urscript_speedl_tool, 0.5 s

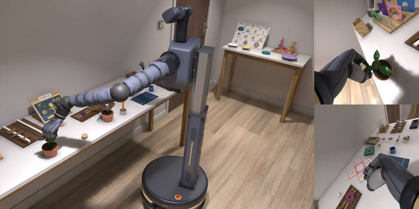R -158 814 1813, -85 49 20, 29 13 95, 0, tips 21 44 81, 17 48 125, 7 44 75, -10 40 66, -22 39 59. L -532 883 1153, -5 100 1, 64 3 77, 11, tips 15 -27 124, 16 -62 126, 7 -45 63, -10 -43 56, -22 -42 51. Base. Camera 1005, 2 49 87, 100 -4 0

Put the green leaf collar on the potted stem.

speedl(in_tool([0.000, 0.000, 0.000, 0.00, 0.00, 0.00]), a=5) # right
rq_move(255) # right
set_thumb([0.000, 0.000, 0.000]) # right
set_index([0.000, 0.000, 0.000]) # right
set_middle([0.000, 0.000, 0.000]) # right
set_ring([0.000, 0.000, 0.000]) # right
set_little([0.000, 0.000, 0.000]) # right
speedl(in_tool([0.000, 0.000, 0.000, 0.00, 0.00, 0.00]), a=5) # left
rq_move(209) # left
set_thumb([0.000, 0.016, 0.002]) # left
set_index([-0.001, -0.020, 0.003]) # left
set_middle([0.000, 0.001, 0.004]) # left
set_ring([0.000, 0.002, 0.004]) # left
set_little([0.000, 0.001, 0.002]) # left
set_base([0.000, 0.000, 0.000])
